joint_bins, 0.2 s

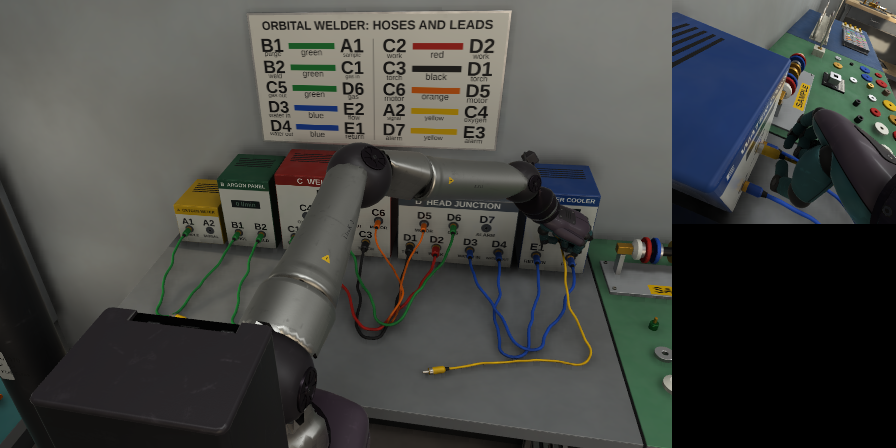R joints 8 76 -55 52 38 33 58, 699 -419 96, 35 0 -94, 1 -100 0, 7, tips 17 31 107, 18 63 108, 6 43 74, -10 40 66, -22 40 58. Torso joints 692. Base. Camera -327 -192 761, 82 21 -53, 21 -98 -5

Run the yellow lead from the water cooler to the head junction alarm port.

126 121 130 135 128 127 122 11 128 131 127 128 125 127 128 128 127 128 128 128 129 127 129 128 128 128 128
